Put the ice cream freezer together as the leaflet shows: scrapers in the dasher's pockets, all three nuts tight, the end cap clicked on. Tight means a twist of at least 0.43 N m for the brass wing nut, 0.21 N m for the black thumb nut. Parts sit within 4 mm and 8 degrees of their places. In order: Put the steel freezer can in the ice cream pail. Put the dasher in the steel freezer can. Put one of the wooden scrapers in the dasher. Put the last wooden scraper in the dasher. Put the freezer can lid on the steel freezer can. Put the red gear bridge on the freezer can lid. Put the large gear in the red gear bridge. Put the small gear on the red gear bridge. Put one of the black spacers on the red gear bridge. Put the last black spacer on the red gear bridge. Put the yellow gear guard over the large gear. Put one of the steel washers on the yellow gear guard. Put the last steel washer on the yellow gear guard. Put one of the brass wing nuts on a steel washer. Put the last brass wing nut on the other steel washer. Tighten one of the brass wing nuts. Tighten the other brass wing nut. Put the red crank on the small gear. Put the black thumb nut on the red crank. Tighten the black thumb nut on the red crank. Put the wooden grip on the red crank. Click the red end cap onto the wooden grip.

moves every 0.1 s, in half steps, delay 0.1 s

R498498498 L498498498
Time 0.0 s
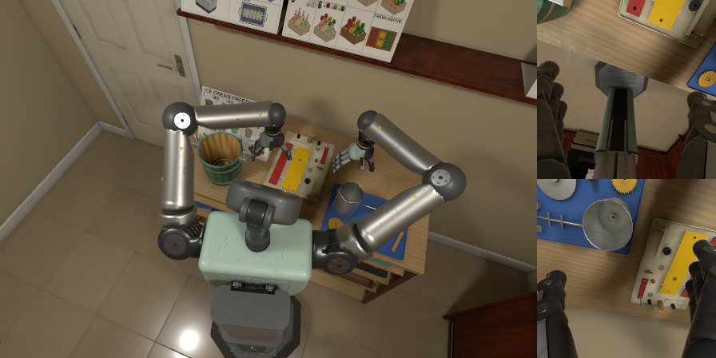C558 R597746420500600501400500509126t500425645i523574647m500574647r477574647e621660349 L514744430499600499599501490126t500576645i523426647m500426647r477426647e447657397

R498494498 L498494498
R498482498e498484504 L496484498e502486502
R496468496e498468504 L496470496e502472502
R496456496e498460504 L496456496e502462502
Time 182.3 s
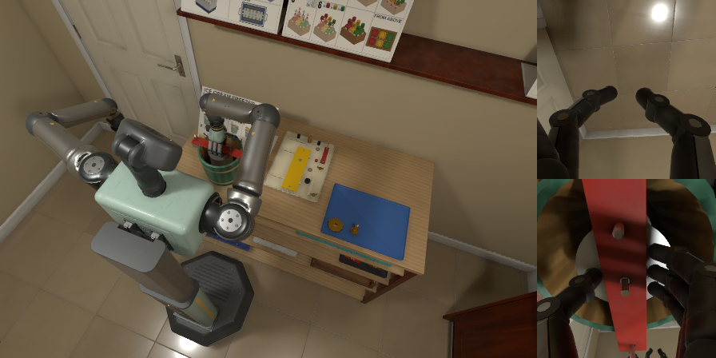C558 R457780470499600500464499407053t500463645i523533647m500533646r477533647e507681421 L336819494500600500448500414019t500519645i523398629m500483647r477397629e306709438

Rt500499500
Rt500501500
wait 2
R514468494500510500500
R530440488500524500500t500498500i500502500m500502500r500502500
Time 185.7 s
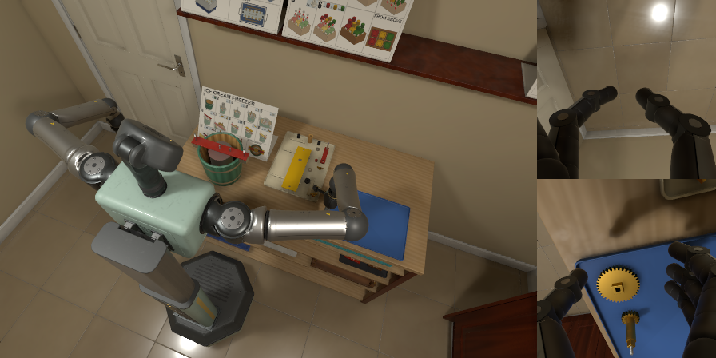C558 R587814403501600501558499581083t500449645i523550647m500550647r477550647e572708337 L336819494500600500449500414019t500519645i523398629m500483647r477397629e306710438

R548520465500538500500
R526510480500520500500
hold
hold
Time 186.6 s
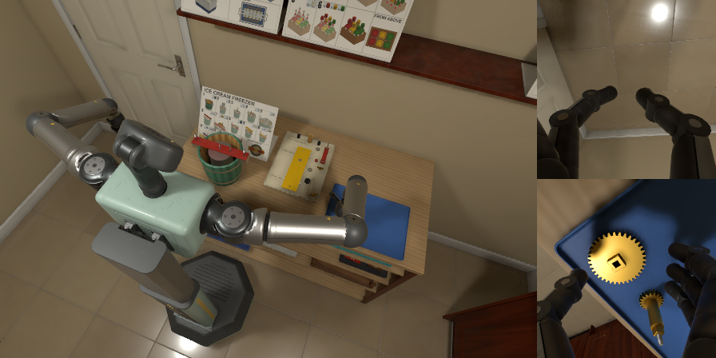C558 R596818396501600501576499565083t500449645i523550647m500550647r477550647e572710336 L336819494500600500449500414019t500519645i523398629m500483647r477397629e306710438

R494504490
R494504490
R494504492
R494504492
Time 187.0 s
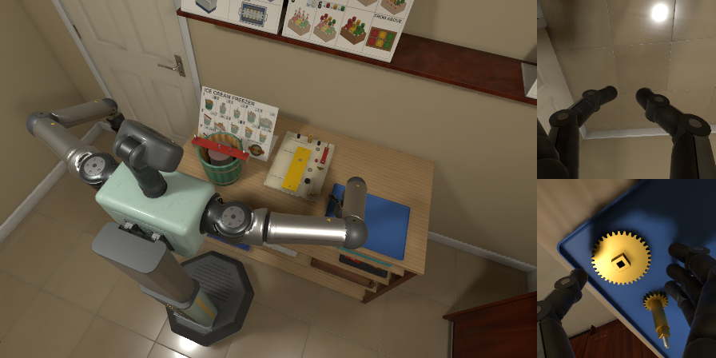C558 R595819395501600500576499565083t500449645i523550647m500550647r477550647e571710334 L336819494500600500449500414019t500519645i523398629m500483647r477397629e306710438

R496506494
R498508496
R498508496
R498508498
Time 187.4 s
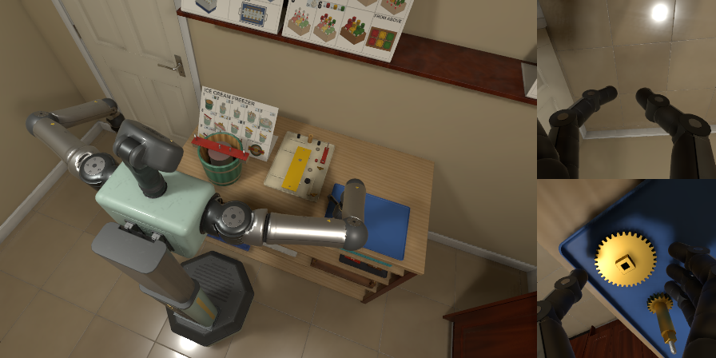C558 R595821394501600501576499565083t500449645i523550647m500550647r477550647e571711334 L336819494500600500449500414019t500519645i523398629m500483647r477397629e306710438

R500510498
R500510498
R498508498
R498508498
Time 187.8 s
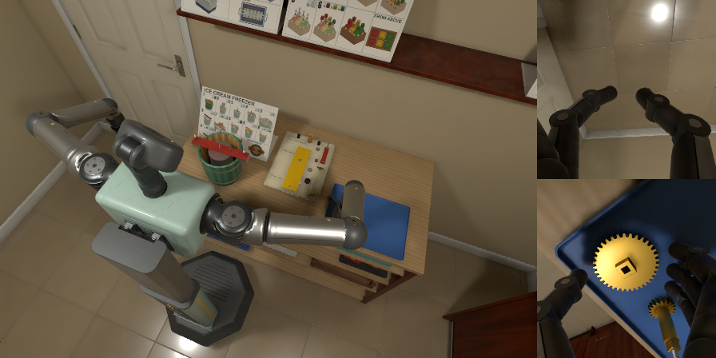C558 R595823394501600501576499565083t500449645i523550647m500550647r477550647e571711335 L336819494500600500449500414019t500519645i523398629m500483647r477397629e306710438

R500508498
R500510498
R498510498
R498508498
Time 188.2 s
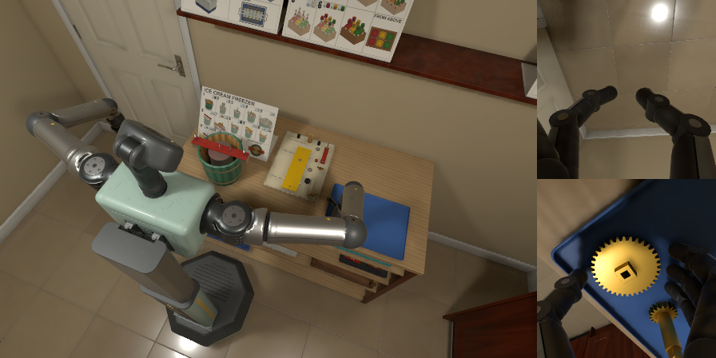C558 R595825394501600500576499565083t500449645i523550647m500550647r477550647e572712336 L336819494500600500449500414019t500519645i523398629m500483647r477397629e306710438

R500508498
R500498498
hold
hold
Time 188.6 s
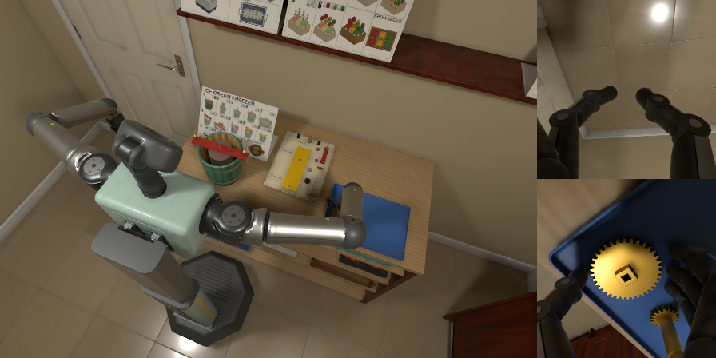C558 R594826394501600501576499565083t500449645i523550647m500550646r477550647e572712336 L336819494500600500449500414019t500519645i523398629m500483647r477397629e306710438

hold
R498498496
hold
Rt500503500i500497500m500497500r500497500
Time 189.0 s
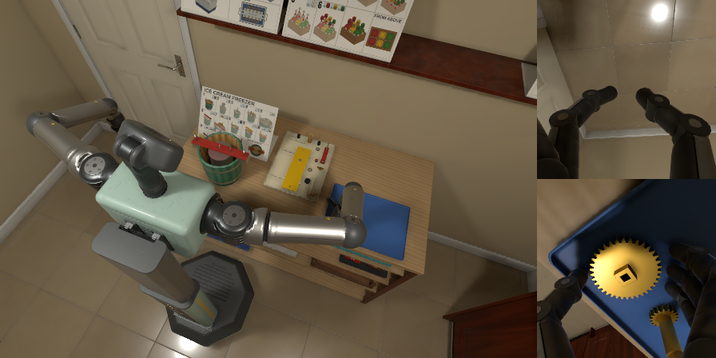C558 R594826394501600501576499565083t500449645i523550647m500550647r477550647e572712336 L336819494500600500449500414019t500519645i523398629m500483647r477397629e306710438

Rt500507500i500494500m500493500r500493500
Rt500510500i500490500m500490500r500490500
Rt500510500i500488500m500488500r500489500
Ri500488500m500489500r500489500
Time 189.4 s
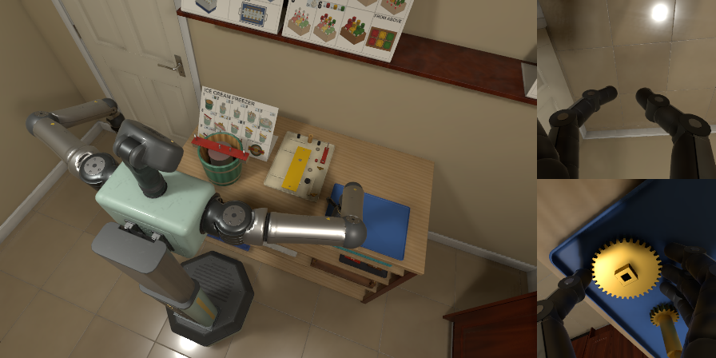C558 R595826394501600501576499565068t500456645i523542647m500542647r477541647e572712336 L336819494500600500449500414019t500519645i523398629m500483647r477397629e306710438

Rt500494500i500495500m500501500r500495500
R500500498i500495500m500501500r500495500
Rt500503500i500499500m500498500r500499500
R498502498t500511499i500496500m500494500r500497500
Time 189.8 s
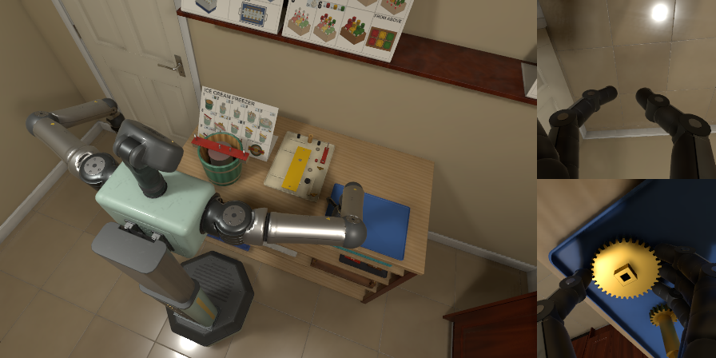C558 R595826394501600501576499565071t500453645i523536647m500542647r477535647e572712336 L336819494500600500449500414019t500519645i523398629m500483647r477397629e306710438

Rt500518498i500494499m500491499r500494499
R498502496500500500500t500517498i500492499m500491499r500493499
Rt500517498i500491499m500489499r500492499
R500500498i500491499m500488499r500491499
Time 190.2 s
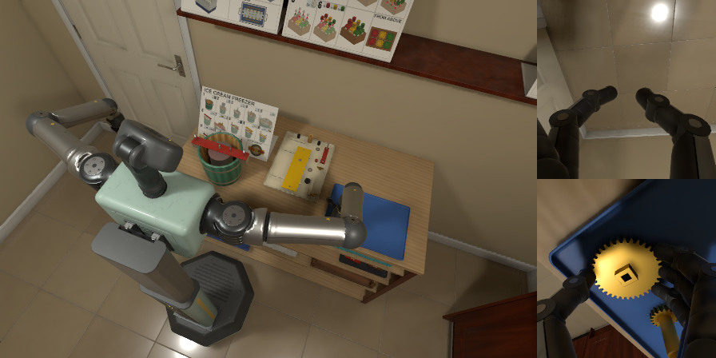C558 R595826394501600501576499565065t500458645i523535646m500541647r477533647e572712336 L336819494500600500449500414019t500519645i523398629m500483647r477397629e306710438

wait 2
R490470496500490500500
R476438496500480500500
R452422509502466500500
R430420517500452500500
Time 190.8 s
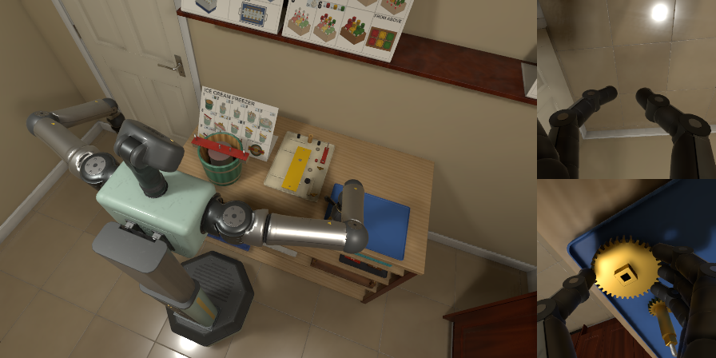C558 R589816394501600502565498576065t500458645i523534647m500540647r477533647e571710329 L337819494499600500449500414019t500519645i523398629m500483647r477397629e306710438

R420424531498448500500
R417434541498448502500
R413440547500446502500
R413442547500446500500e503476546
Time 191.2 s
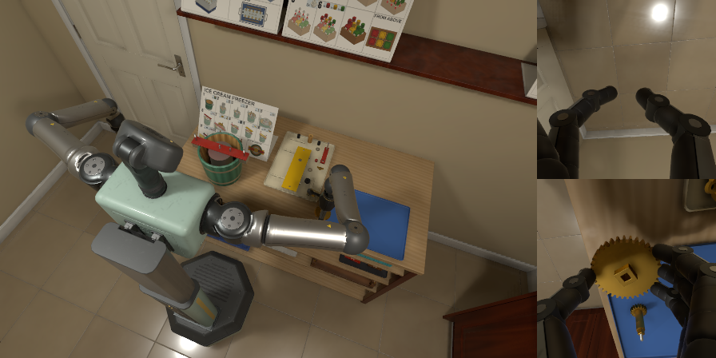C558 R571802402501600501530498595065t500458645i523534647m500540647r477533647e571707332 L336819494500600500449500414019t500519645i523398629m500483647r477397629e306710438

R413442545500448500500e503472554
R415444543500448502500e499470562
R411444545500446502500e495454570
R413444547500448502500e489438576
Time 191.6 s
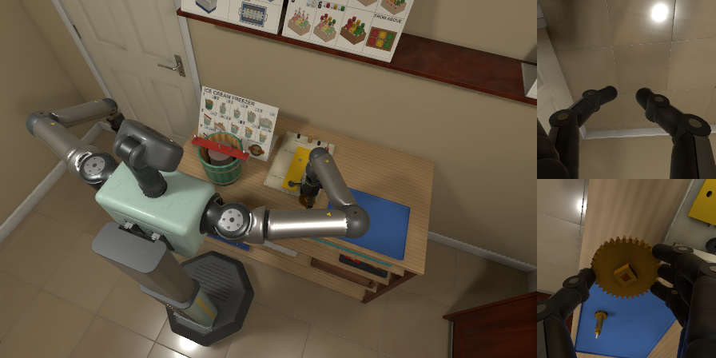C558 R551790413500600502489498599065t500458645i523534647m500540647r477533647e571699344 L336819494500600500449500414019t500519645i523398629m500483647r477397629e306710438

R415444545500450502500e485442574
R413444543500448502500e477438576
R411444541500446500500e469436580
R413444543500448500500e465442578
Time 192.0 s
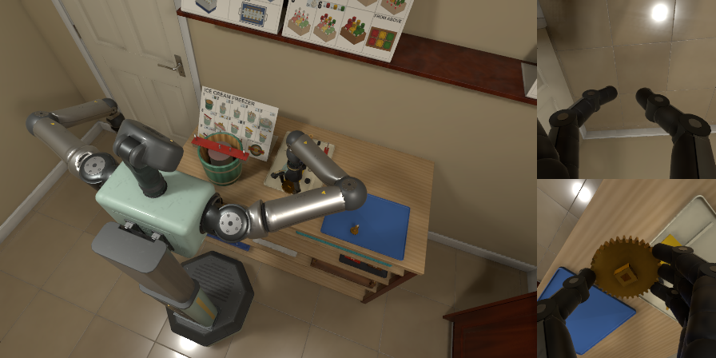C558 R532778423500600501451499587065t500458645i523534647m500540647r477533647e567685361 L336819494500600500449500414019t500519645i523398629m500483647r477397629e306710438

R413446543500448502500e455436575
R413448543500448502500e449436573
R413450543500450502500e447450571
R409452545500448502500e443458571
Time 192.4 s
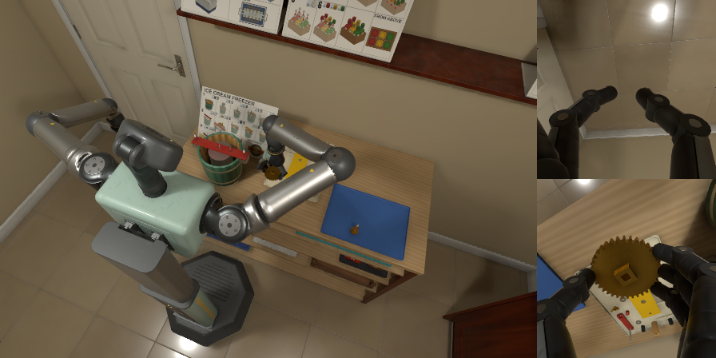C558 R512767433500600501421499561065t500458645i523534647m500540647r477533647e556672377 L336819494500600500449500414019t500519645i523398629m500483647r477397629e306709438

R409458545500448502500e437464571
R407462549500446502500e431466571
R409472551500448502500e427474569
R407478553502448502500e421480569
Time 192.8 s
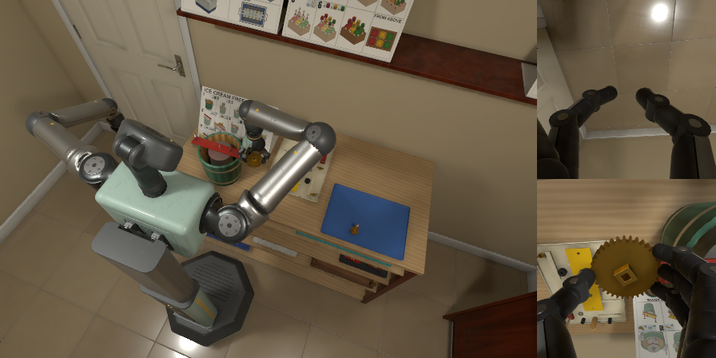C558 R492759444499600500403499525065t500458645i523534647m500540647r477533647e541665392 L336819494500600500449500414019t500519645i523398629m500483647r477397629e306710438

R409488555502448500500e417488567
R411498559502448500500e411496567
R413508561500448502500e407504565
R415516565500448502500
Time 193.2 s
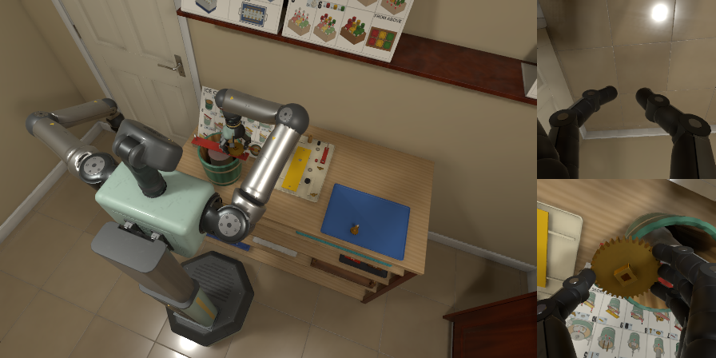C558 R474759456499600500401499489065t500458645i523534647m500540647r477533647e527663403 L336819494500600500449500414019t500519645i523398629m500483647r477397629e306710438

R421524565502448502500
R423530565502448502500
R431532561502452500500
R441532555502456500500
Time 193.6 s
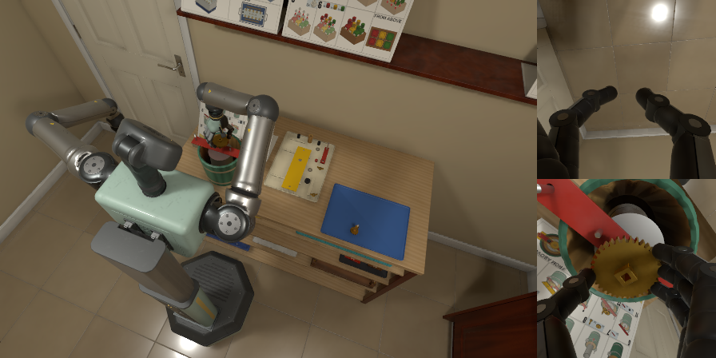C558 R454766473499600499415499448065t500458645i523534647m500540647r477533647e500669418 L336819494500600500449500414019t500519645i523398629m500483647r477397629e306710438

R460520536502470502500
R482510518502484502500
R498502504
hold
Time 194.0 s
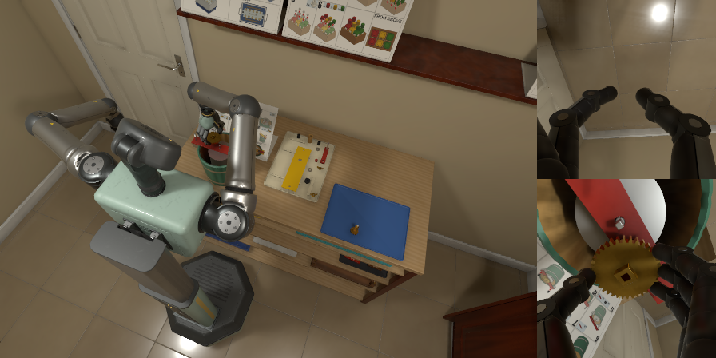C558 R448770479499600499424499435065t500458645i523534647m500540647r477533647e492672421 L336819494500600500449500414019t500519645i523398629m500483647r477397629e306710437

hold
hold
R516498482502498500500
R530500464502496500500
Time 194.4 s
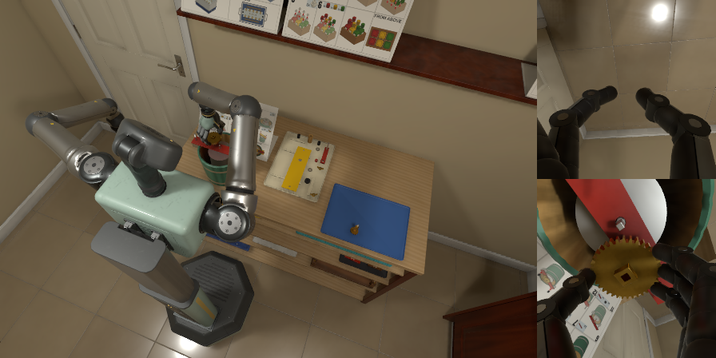C558 R449770478499600500424499435065t500458645i523534647m500540647r477533647e494672420 L336819494500600500449500414019t500519645i523398629m500483647r477397629e306710437

R537500456502496500500
R535498460502496500500
R522496474
hold
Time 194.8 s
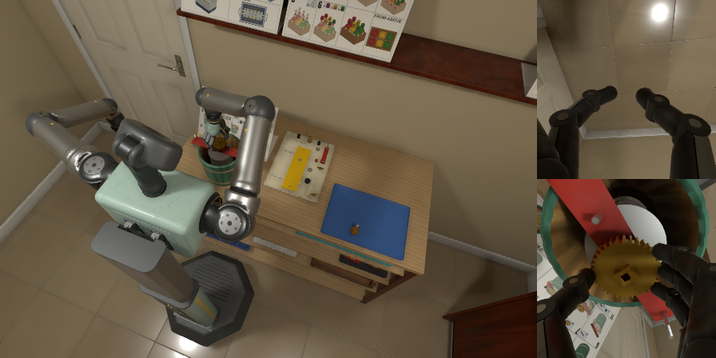C558 R456771470499600501426500433065t500458645i523534647m500540647r477533647e504669417 L337819494500600501448500414019t500519645i523398629m500483647r477397629e306710438

hold
hold
R502498496
R504502496
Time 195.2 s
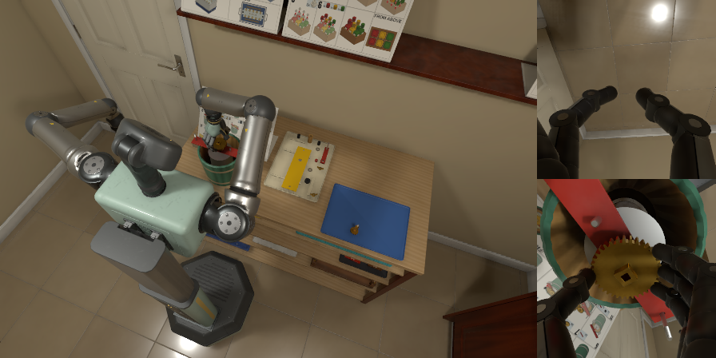C558 R455771471499600501426500433065t500458645i523534647m500540647r477533647e503669417 L336819494500600500449500414019t500519645i523398629m500483647r477397629e306710438

R504504496
R502506496
R500506496
R500506496
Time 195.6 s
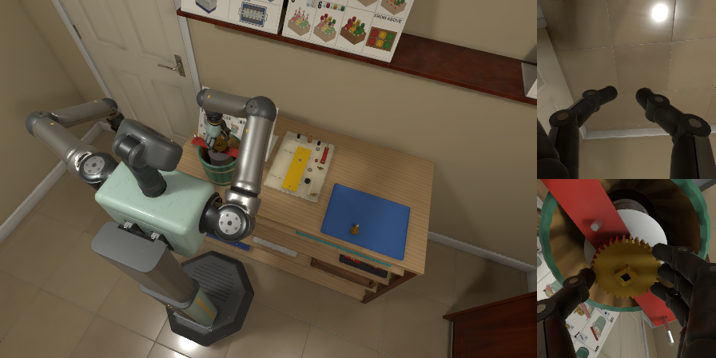C558 R456773470499600501426500433065t500458645i523534647m500540647r477533647e504671418 L336819494500600500449500414019t500519645i523398629m500483647r477397629e306710438

R502506496
R502506496502498500500
R502506496
R502506496
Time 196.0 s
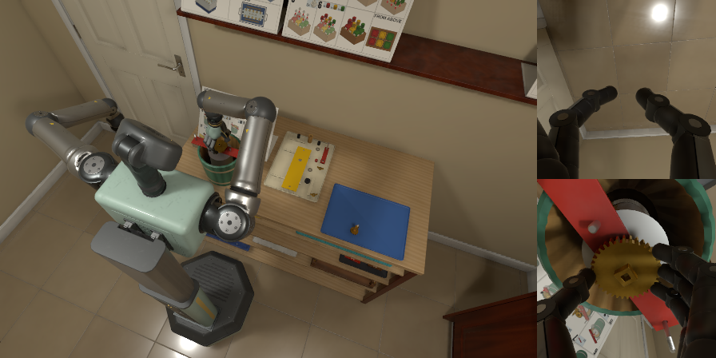C558 R456775471499600502427500432065t500458645i523534647m500540647r477533647e504672418 L336819494500600500449500414019t500519645i523398629m500483647r477397629e306710438

R502508496
R500508498
R500506498
R502496496
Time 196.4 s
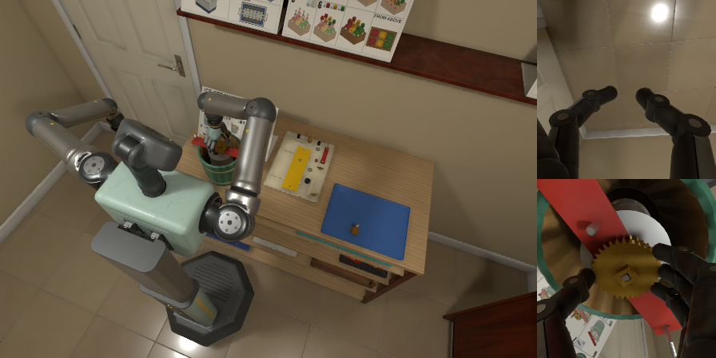C558 R455776471499600502427500432065t500458645i523534646m500540647r477533647e504673419 L336819494500600500449500414019t500519645i523398629m500483647r477397629e306709438

hold
hold
hold
hold
hold
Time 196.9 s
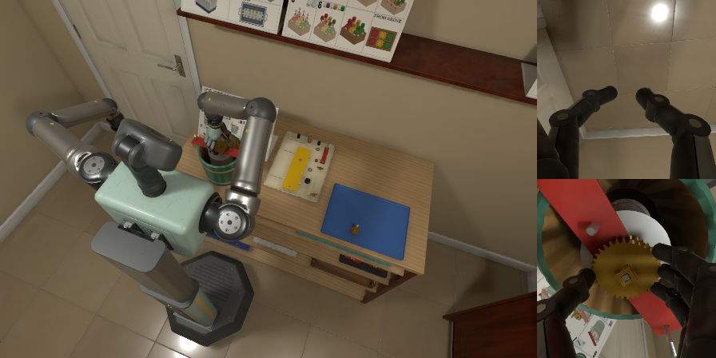C558 R456776470499600502427500432065t500458645i523534646m500540647r477533647e504673419 L336819494500600500449500414019t500519645i523398629m500483647r477397629e306710438

R502498496t500510499i500495499m500493499r500495499
Rt500502500i500499500m500499500r500499500
Rt500499500i500501500m500501500r500501500
hold
Rt500499500i500501500m500501500r500501500
Ri500501500m500501500r500501500
Rt500496500i500505500m500504500r500505500
Rt500492500i500512500m500507500r500512500
R500500498t500491500i500513500m500508500r500514500
Rt500495500i500509500m500505500r500510500
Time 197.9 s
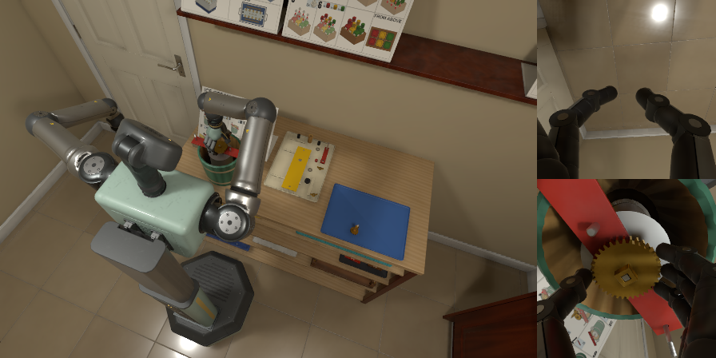C558 R456776470499600502427500432077t500452645i523542647m500546647r477542647e504673419 L336819494500600500449500414019t500519645i523398629m500483647r477397629e306710438

Rt500499500m500501500
hold
hold
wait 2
R508468492500502500500
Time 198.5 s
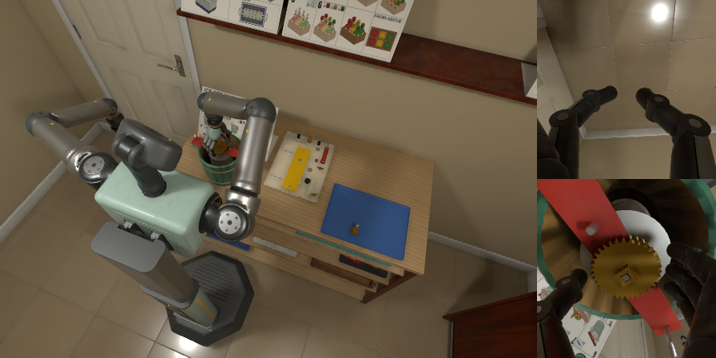C558 R455776471499600502427500432083t500449645i523548647m500549647r477549647e504673419 L336819494500600500449500414019t500519645i523398629m500483647r477397629e306710438

R518442486t500504500i500499500m500499500r500499500
R542436469500502500500t500507500i500495500m500495500r500496500
R567440453500504500500t500510500i500492500m500492500r500492500
R581450447500504500500t500511500i500489500m500489500r500489500
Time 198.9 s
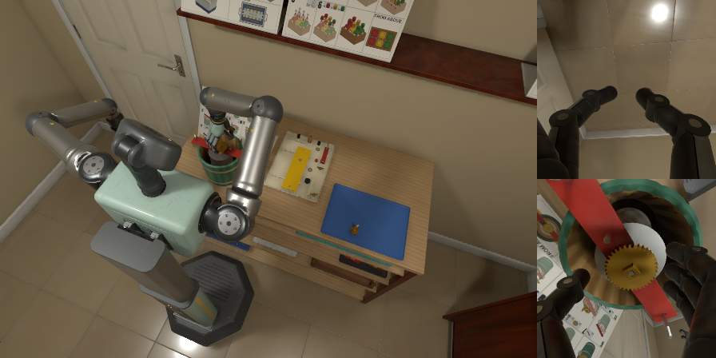C558 R464764465499600502425501434074t500454645i523545647m500545647r477545647e513665411 L336819494500600500449500414019t500519645i523398629m500483647r477397629e306710438

R589462447498504500500i500488500m500488500r500489500e567470445
R593478451498506500500t500506500i500488500m500488500r500489500e565480445
R593494453498506500500t500507500i500488500m500488500r500488500e567492449
R595510455498504500500t500509500i500489500m500489500r500488500
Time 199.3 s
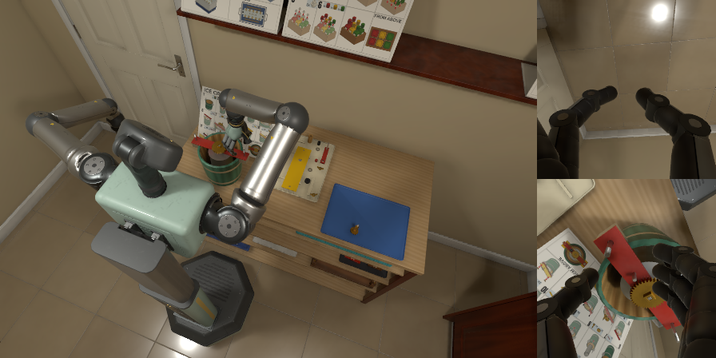C558 R484759454499600501423500437052t500462645i523531647m500532647r477532647e530660398 L336819494500600500449500414019t500519645i523398629m500483647r477397629e306710438

R595518459498504500500t500511500i500495500m500495500r500494500
R598528461498504500500t500505500i500496500m500496500r500495500
R596532461500504498500t500506500m500498500
R596534463500506498500t500503499r500497499
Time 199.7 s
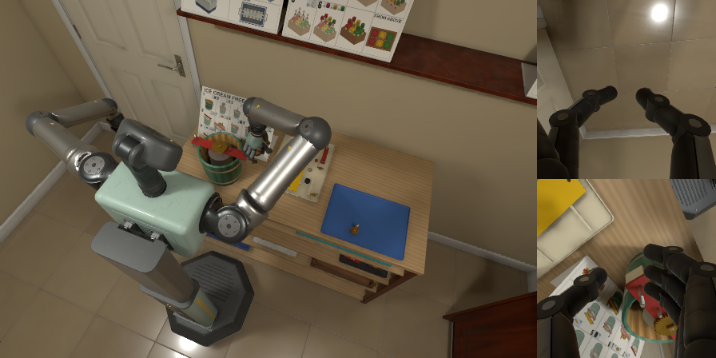C558 R503764447499600501421499439038t500470645i523525647m500526647r477525647e541663390 L336819494500600500449500414019t500519645i523398629m500483647r477397629e306709438

R594536463t500508498i500496499m500495499r500496499e555542455
R594538463500504500500t500503500i500499500m500499500r500500499
R596540463500506500500r500501500e551548451
R596538461498506500500i500501500e547550451
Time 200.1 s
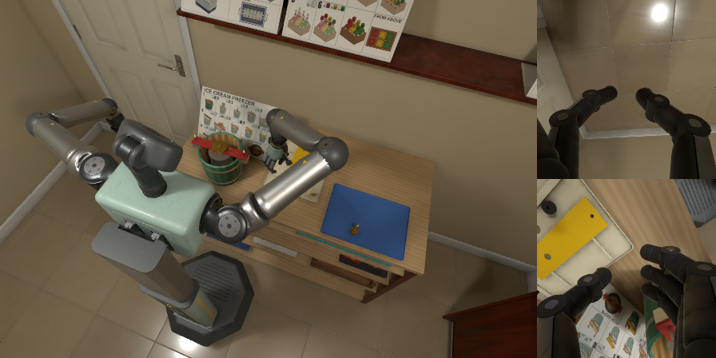C558 R526773438499600501418499442030t500475645i523523647m500523647r477523646e557674375 L336819494500600500449500414019t500519645i523398629m500483647r477397629e306710438

R594538461498504500500i500501500
R594538461500504500500
R592536461500504498500
R593538459500506498500e527546452
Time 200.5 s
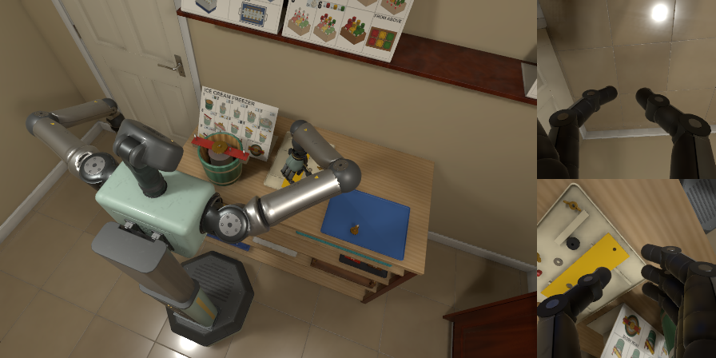C558 R547782430498600500417499445031t500475645i523524647m500523647r477524646e565682364 L336819494500600500449500414019t500519645i523398629m500483647r477397629e306710438

R591536457500506500500e523544452
R591534455500504500500e517532454
R589532455500504498500e514534462
R591534453500506498500e512536464
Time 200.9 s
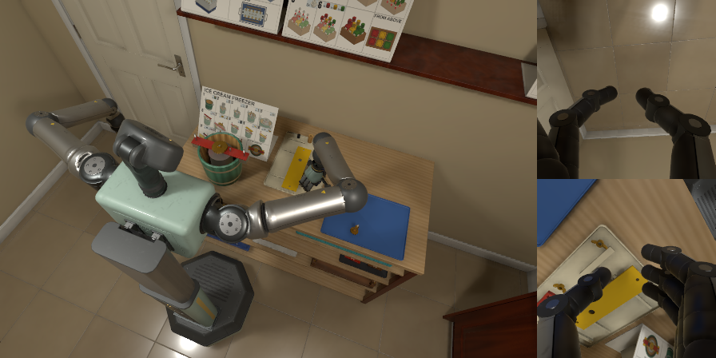C558 R567790421498600500415498448031t500475645i523524647m500523647r477524646e569691352 L336819494500600500449500414019t500519645i523398629m500483647r477397629e306709438

R589532451500504500500e510532464
R589528451500504500500e508530466
R589528447500506500500e506530472
R587528445
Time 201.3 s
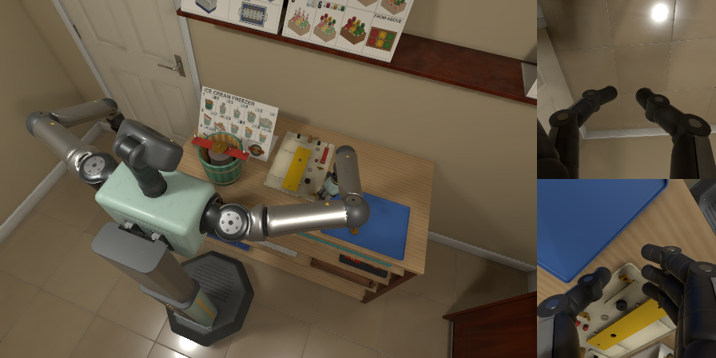C558 R587797410498600499413498451031t500475645i523524647m500523647r477524646e571698344 L336819494500600500449500414019t500519645i523398629m500483647r477397629e306709438

R585524441500504498500
R581520439500506498500e502524482
R579518435500506500500
R573516431500504500500
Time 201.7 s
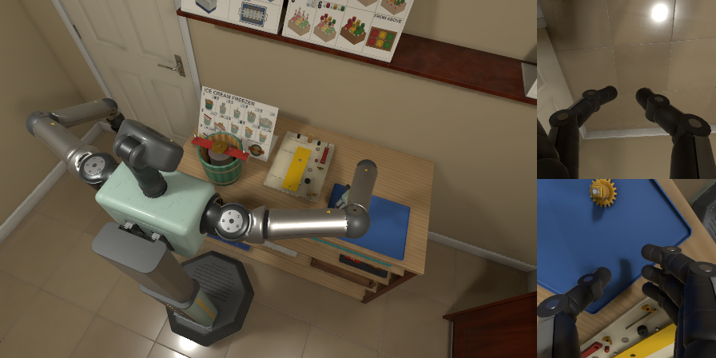C558 R606802397497600499411497455031t500475645i523524647m500523647r477524646e572703339 L336819494500600500449500414019t500519645i523398629m500483647r477397629e306710438

R561510437500504498500
R539504456
R520500476
R506498490
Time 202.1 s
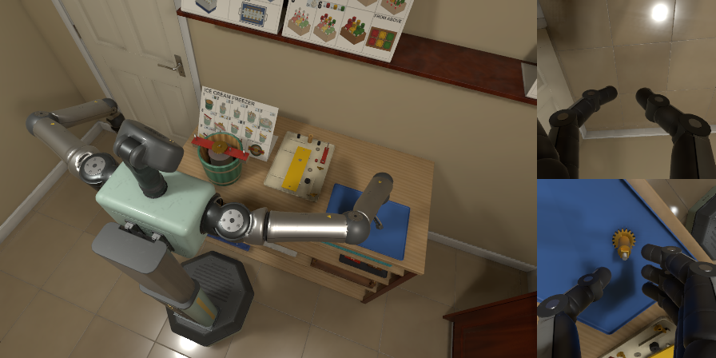C558 R616804387498600499410498456031t500475645i523524647m500523647r477524646e572705336 L337819494500600501449500414019t500519645i523398629m500483647r477397629e306709438

hold
hold
hold
hold
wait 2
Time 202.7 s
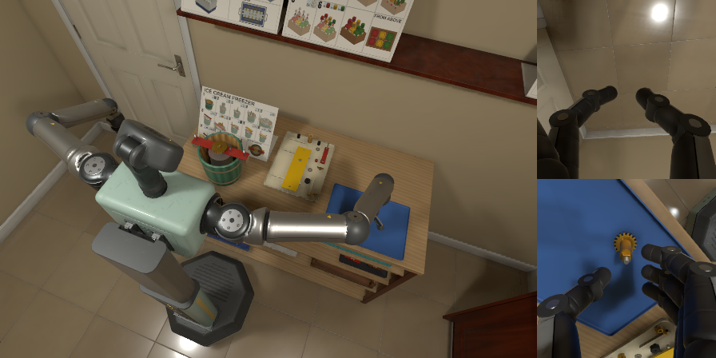C558 R616804387498600499410498456031t500475645i523524647m500523647r477524646e572705336 L336819494500600500449500414019t500519645i523398629m500483647r477397629e306709438

R498498500
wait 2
R498498498
hold
R498506498
R498518496
R500528494
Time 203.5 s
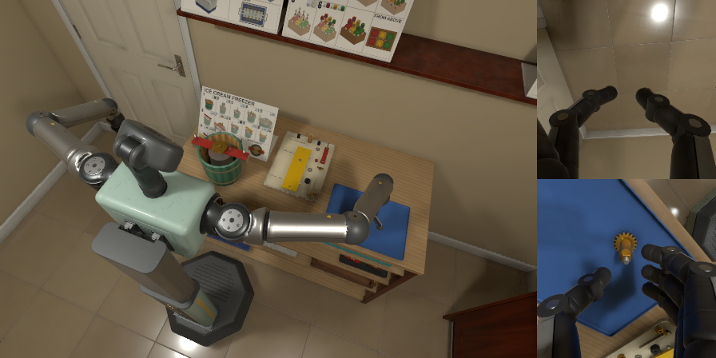C558 R616806387498600499410498456031t500475645i523524647m500523647r477524646e572705337 L336819494500600500449500414019t500519645i523398629m500483647r477397629e306709438

R500530496
R498530498e500518512
R498530498e502522510
R500530496
